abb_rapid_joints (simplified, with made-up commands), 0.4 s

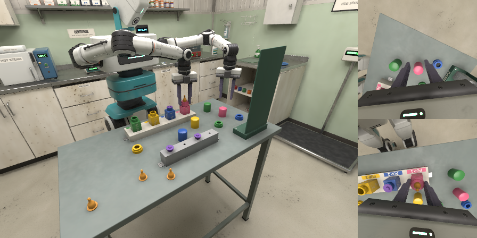R joints 104 -15 -104 78 -72 76 113, 356 150 103, 0 0 -100, 40 92 -1, 46. L joints 109 62 -115 94 -82 81 -35, 474 376 107, 0 0 -100, 91 42 0, 50. Torso joints 380. Base. Camera 1004 -438 485, -67 56 -49, 65 76 -3
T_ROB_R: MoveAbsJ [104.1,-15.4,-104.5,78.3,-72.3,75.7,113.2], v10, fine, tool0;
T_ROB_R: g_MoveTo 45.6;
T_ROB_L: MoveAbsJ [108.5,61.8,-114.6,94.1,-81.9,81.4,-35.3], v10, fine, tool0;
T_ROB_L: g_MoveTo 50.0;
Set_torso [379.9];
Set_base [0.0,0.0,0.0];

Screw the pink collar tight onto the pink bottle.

T_ROB_R: MoveAbsJ [105.1,-15.1,-105.4,79.0,-71.6,74.4,125.6], v10, fine, tool0;
T_ROB_R: g_MoveTo 35.7;
